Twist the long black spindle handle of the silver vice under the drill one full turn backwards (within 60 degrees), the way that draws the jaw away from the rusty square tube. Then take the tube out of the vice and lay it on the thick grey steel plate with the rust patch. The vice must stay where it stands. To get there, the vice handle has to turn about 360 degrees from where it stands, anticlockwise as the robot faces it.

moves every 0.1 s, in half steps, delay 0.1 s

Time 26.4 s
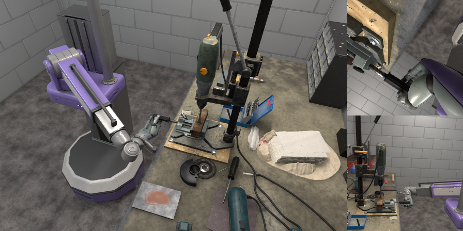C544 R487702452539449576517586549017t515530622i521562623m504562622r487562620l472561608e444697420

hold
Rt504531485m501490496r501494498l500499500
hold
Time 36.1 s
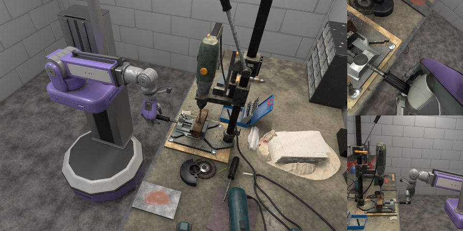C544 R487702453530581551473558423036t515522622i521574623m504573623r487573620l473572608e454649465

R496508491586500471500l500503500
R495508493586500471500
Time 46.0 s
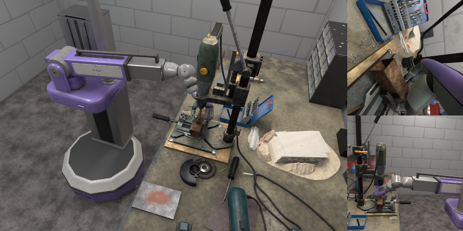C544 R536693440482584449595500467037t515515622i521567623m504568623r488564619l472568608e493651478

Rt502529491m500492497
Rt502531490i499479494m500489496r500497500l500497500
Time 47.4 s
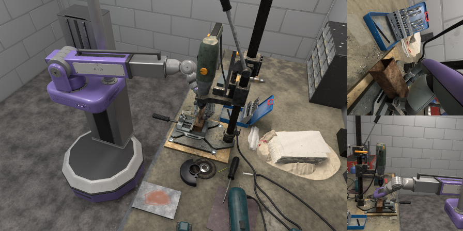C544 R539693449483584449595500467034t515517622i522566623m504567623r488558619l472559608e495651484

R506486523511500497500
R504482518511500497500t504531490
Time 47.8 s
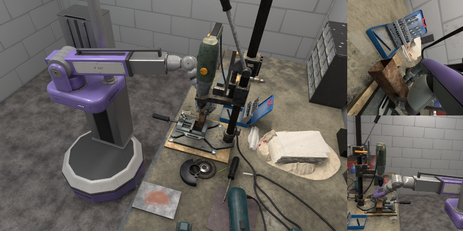C544 R541690454485589456594500467034t516517622i522566623m504567623r488558619l472559608e496647486

R492452507508500498500
R483440507506500497500
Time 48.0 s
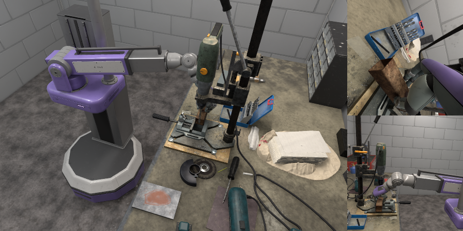C544 R541686455486590459594500467034t516517622i522566623m504567623r488558619l472559608e496644486

R468448508505500498500
R460466511505500498500
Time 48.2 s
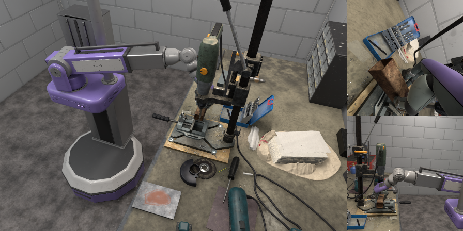C544 R539680456487591461594500467034t516517622i522566623m504567623r488558619l472559608e494639486

R463480510
R474488506503500499500
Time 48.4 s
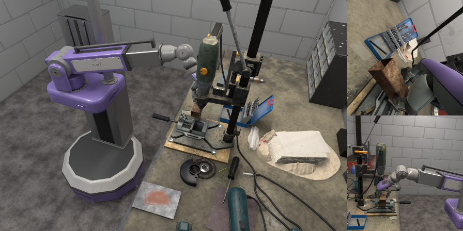C544 R535678457487592463595500467034t516517622i522566623m504567623r488558619l472559608e490636486

R486492504
hold
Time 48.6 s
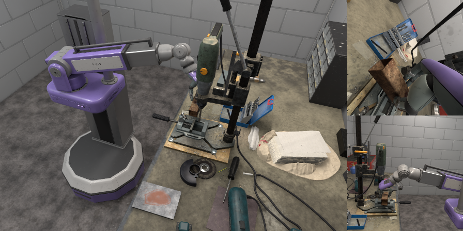C544 R533677458488592463595500467034t516517622i522566623m504567623r488558619l472559608e487635487

hold
hold
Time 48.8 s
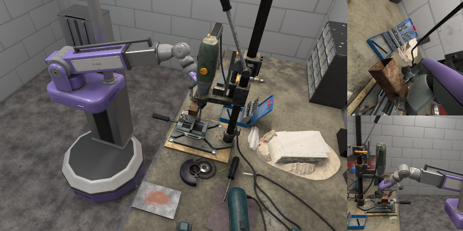C544 R533677458488592463595500467034t516517622i522566623m504567623r488558619l472559608e487635487

R479500500497494501500
R460502499492484502500
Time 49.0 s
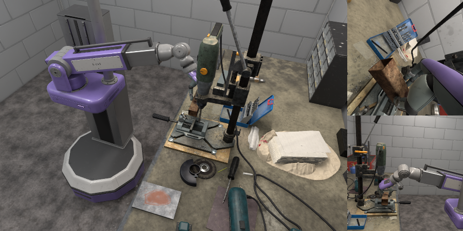C544 R532677458488592463595500468034t516517622i522566623m504567623r488558619l472559608e487635487

R437504491487470502500
R421502478485460503500
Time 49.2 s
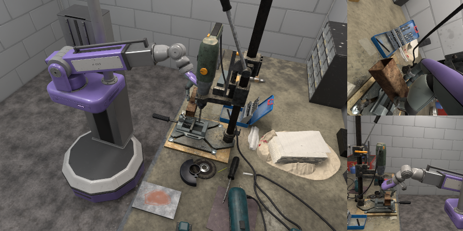C544 R528678458490591459597500475034t516517622i522566623m504567623r488558619l472559608e482636487

R411500450487452502500
R410496422488444501500t501531490m501490497
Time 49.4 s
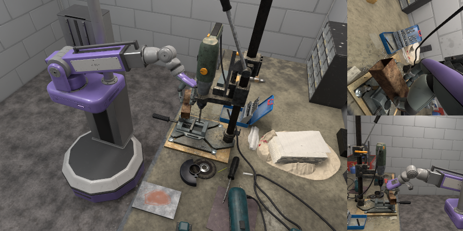C544 R519678455496588453600500491034t517517622i522566623m504567623r488558619l472559608e472638485

R420494399491446500500
R432492386496450500500
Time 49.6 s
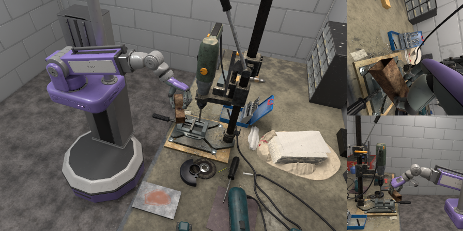C544 R510678446506586449599500512034t516517622i522566623m504567623r488558619l472559608e459639476

R442494379498454499500
R450496378498458499500
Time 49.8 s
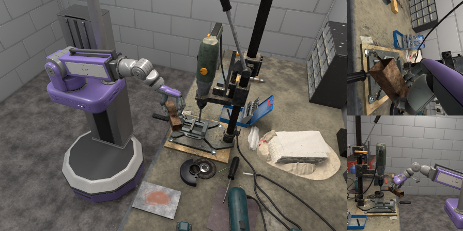C544 R504677433516585450596500529034t516517622i522566623m505567623r488558619l472559608e451639463

R455500376499460502500
R459502374499460502500
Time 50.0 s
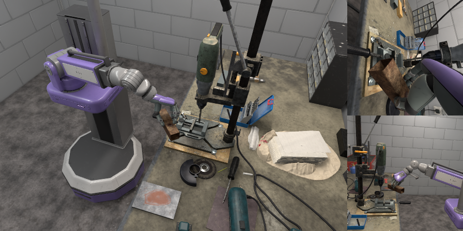C544 R499678420523585453590499543034t516517622i522566623m505567623r488558619l472559608e445639448

R463506374498460499500
R467510371498460499500
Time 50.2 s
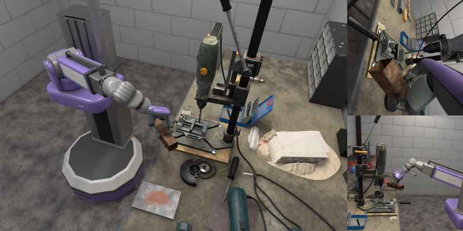C544 R495678407530585457583500556034t516517622i522566623m505567623r488558619l472559608e443639432

R471516371500460500500
R476520371499458502500
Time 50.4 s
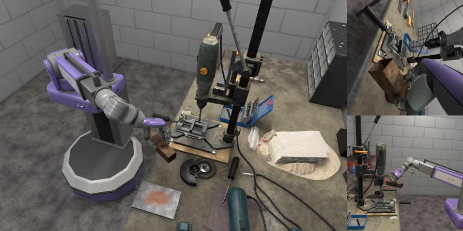C544 R492680393536585462573499568034t515517622i522566623m505567623r488558619l472559608e441640415

R482528372497456501500
R491534377496454498500
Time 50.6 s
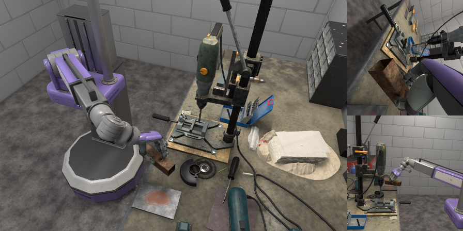C544 R490683380542585468562499579034t515517622i522566623m505567623r488558619l472559608e441641397

R499544388498454499500
R503550409498460499500
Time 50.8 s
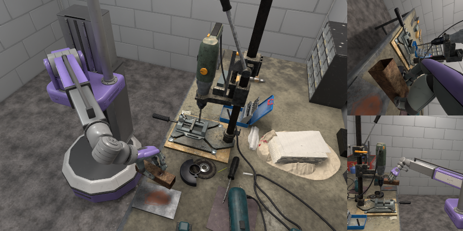C544 R490687367548584475547499588034t515517622i522566623m505567623r488558619l472559608e442644380

R504552441498472499500
R503548472500486500500t503531490m500489496
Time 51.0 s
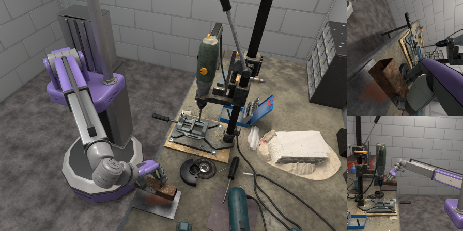C544 R490693358551584482534499594034t515517622i522566623m505567623r488558619l472559608e445649365

R501536494499494502500
R499524502
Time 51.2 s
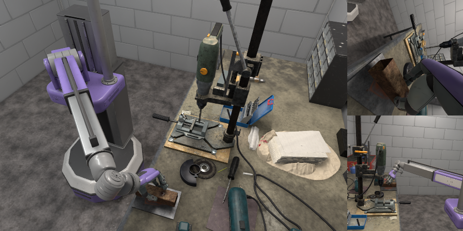C544 R491699356552584484530499595034t516517622i522566623m505567623r488558619l472559608e447654359

R498514504
R499510502
